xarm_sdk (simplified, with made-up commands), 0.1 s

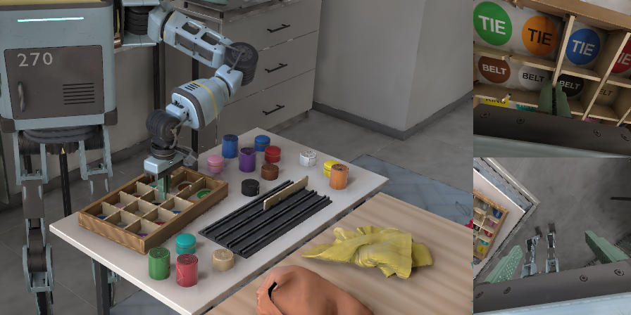R 384 -197 370, 0 0 -100, 0 -100 0, 110. L 374 259 38, 0 0 -100, 66 -75 0, 4. Base. Camera 2035 0 1025, -86 24 -46, 25 97 3
right.set_servo_cartesian([384.2, -197.2, 370.5, 179.9, -0.1, 0.1])
right.set_gripper_position(850)
left.set_servo_cartesian([374.5, 259.1, 38.1, 179.9, 0.2, 41.6])
left.set_gripper_position(27)
base.move(0.0, 0.0, 0.0)

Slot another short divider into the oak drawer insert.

right.set_servo_cartesian([385.3, -197.1, 371.0, 179.9, -0.1, 0.1])
left.set_servo_cartesian([374.4, 259.0, 35.1, 179.8, -0.2, 41.6])
left.set_gripper_position(0)
base.move(0.0, -0.1, 0.0)
